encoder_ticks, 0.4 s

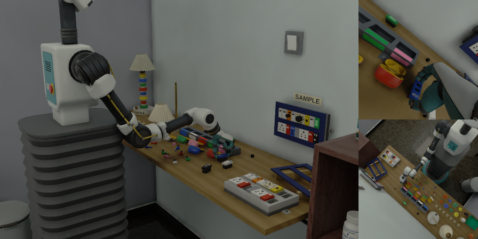R joints 27 -4 75 -6 -65 4, 594 -206 38, 0 0 -100, 100 -5 0, 43, tips 15 18 124, 23 76 126, 6 76 125, -10 40 63, -21 39 56. Torso joints 437. Base. Camera -479 -1541 682, 51 81 -27, 84 -54 -1
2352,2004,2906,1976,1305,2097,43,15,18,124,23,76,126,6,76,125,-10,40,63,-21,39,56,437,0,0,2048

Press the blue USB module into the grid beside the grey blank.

2352,2022,3031,2031,1183,2033,28,16,37,120,23,65,124,6,66,123,-10,40,59,-21,40,53,437,0,0,2048
